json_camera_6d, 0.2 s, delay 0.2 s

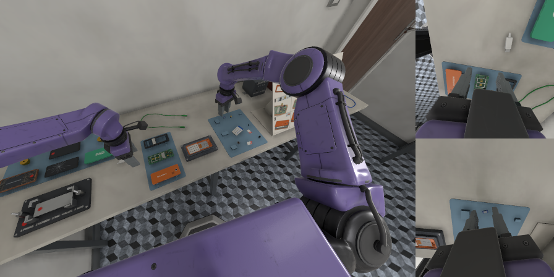R 86 -145 745, 0 58 82, 75 -54 39, 34. L -292 72 547, 0 58 81, -40 -74 53, 57. Base. Head -17 54. Camera 1412, 0 -58 -81
{"right": {"position": [0.086, -0.145, 0.745], "rotation": [-0.666, -0.609, 0.431, 0.746, -0.542, 0.387], "gripper": 0.034}, "left": {"position": [-0.292, 0.072, 0.547], "rotation": [-0.914, 0.330, -0.235, -0.405, -0.743, 0.533], "gripper": 0.057}, "base": [0.000, 0.000, 0.000], "head": [-0.299, 0.950]}

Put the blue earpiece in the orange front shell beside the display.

{"right": {"position": [0.085, -0.133, 0.763], "rotation": [-0.660, -0.613, 0.435, 0.751, -0.537, 0.384], "gripper": 0.022}, "left": {"position": [-0.292, 0.072, 0.547], "rotation": [-0.914, 0.330, -0.235, -0.405, -0.742, 0.534], "gripper": 0.057}, "base": [0.000, 0.000, 0.000], "head": [-0.300, 0.950]}
